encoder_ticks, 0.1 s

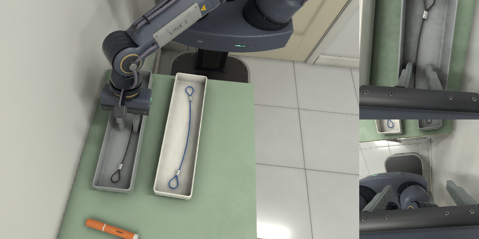R joints 28 -28 38 114 -3 91 6, 232 -200 264, 0 0 -100, 0 -100 0, 110. L joints -47 78 -3 43 -22 61 56, 542 -245 24, 28 -6 -96, 1 -100 7, 26. Torso joints 426. Camera 798 -88 624, -43 -4 -90, -11 99 1
2369,1732,2485,3345,2012,3082,2122,110,1516,2933,2009,2542,1794,2739,2683,26,426

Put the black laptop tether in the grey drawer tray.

2369,1732,2485,3345,2013,3082,2122,110,1513,2918,2011,2527,1797,2768,2674,26,426
